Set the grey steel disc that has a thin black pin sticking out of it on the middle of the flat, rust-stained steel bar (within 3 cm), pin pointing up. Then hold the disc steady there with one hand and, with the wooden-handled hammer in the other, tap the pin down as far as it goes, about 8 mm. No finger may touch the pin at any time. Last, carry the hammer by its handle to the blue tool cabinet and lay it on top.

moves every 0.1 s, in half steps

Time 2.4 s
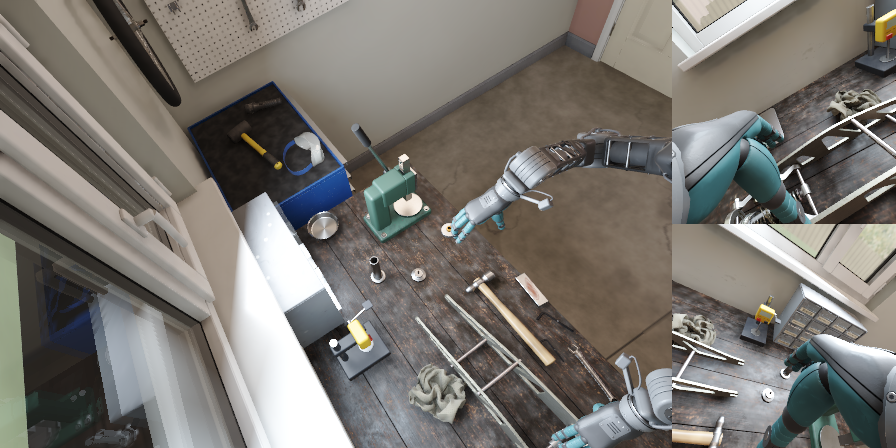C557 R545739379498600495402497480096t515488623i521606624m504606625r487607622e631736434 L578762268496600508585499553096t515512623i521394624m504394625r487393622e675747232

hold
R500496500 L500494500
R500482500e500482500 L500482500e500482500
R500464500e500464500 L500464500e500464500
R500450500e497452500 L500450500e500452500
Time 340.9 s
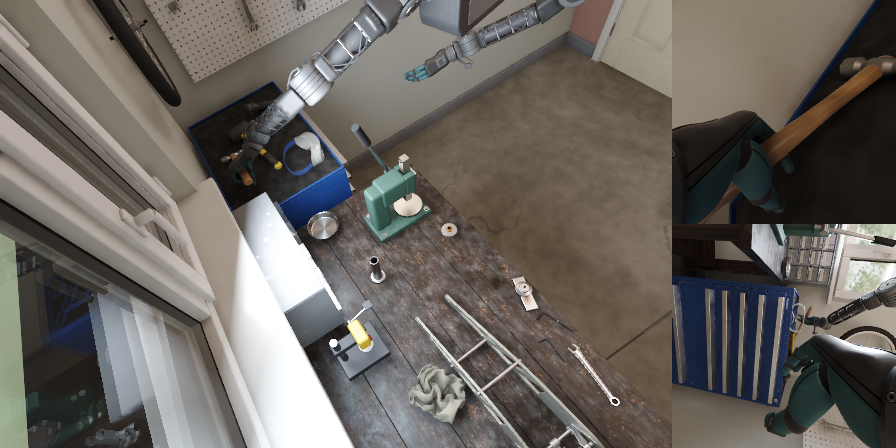C557 R524773592430549552437491423066t517515625i521586625m504606626r487607621e651705579 L348780484495596472596513525012t493482623i521453619m505456590r489460595e442679481

Lt506479498m500500505r500497506
L499500501i500501501r500498504
Lt503490499i501499502m500502503r500499504
Lt506493499m501503502r500499504
Lt505494500i501498502m500502502r500499504
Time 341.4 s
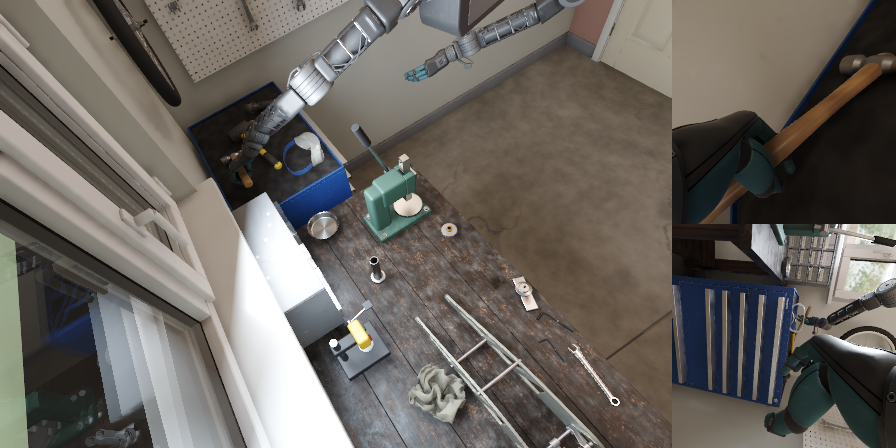C557 R524773592430549552437491423066t517515625i521586625m504606626r487607621e651705579 L348780484496596471596512525000t501462622i522453622m506457596r489457603e442680482

Lt504496500m500501504r500498504
Lt500497499i500499501m500500504r500498504
Lt499497499i500500501m500500504r500498504
L501500499t498496498m500500504r499498504
Li500500501m499500504r499498504
Li500498501m500499504r499498504
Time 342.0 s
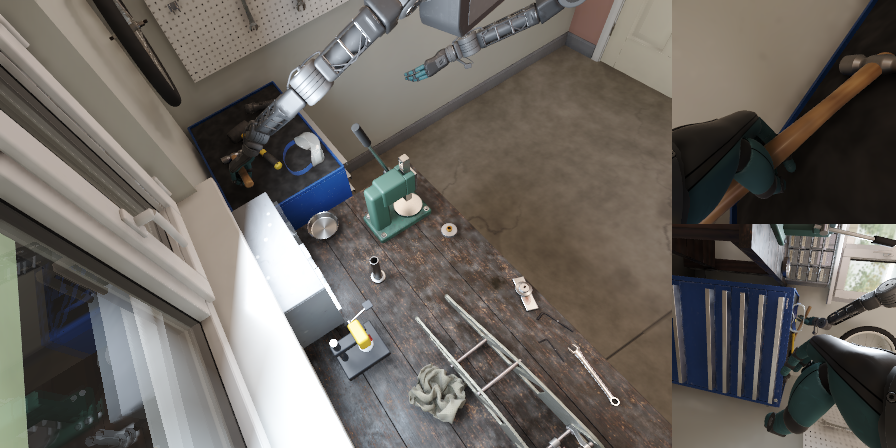C557 R524773592430549552437491423066t517515625i521586625m504606626r487607621e651705579 L348780484496596471596512525000t501463623i523450624m505456601r489454610e442680482

Lt501497500i501496502m500499504r500498503
Lt502495500i502495502r500497503
Lt503492500i502495502m500500504r500497503
L500500500501498501500t503490499i501498500r500498503
L499500501504496501500t503492500i499502499m500500504r500498503
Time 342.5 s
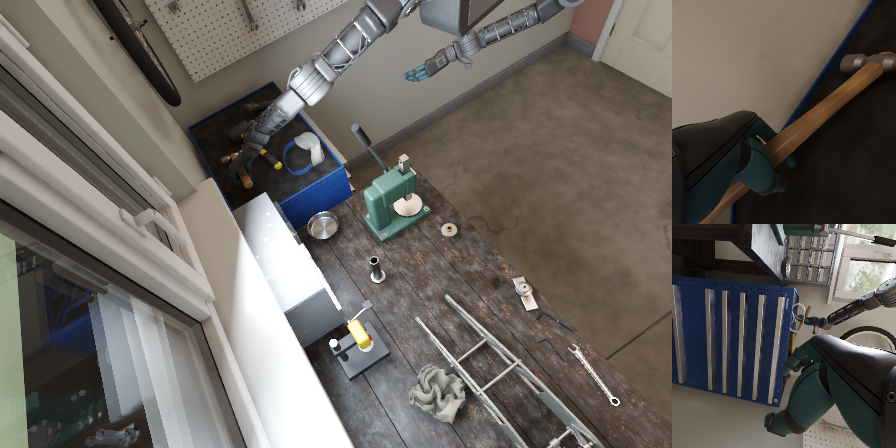C557 R524773592430549552437491423066t517515625i521586625m504606626r487607621e651705579 L348780484495596472596512526000t503464624i525443627m505455605r488450615e442680482

L499500504507490504500t502494499i499504498r500498503
L500498506513484507500
L500498508517478508500
L499498507518476510500t509501500i499502500m500500504r499497503
L499500507518476510500t511503500i498504500
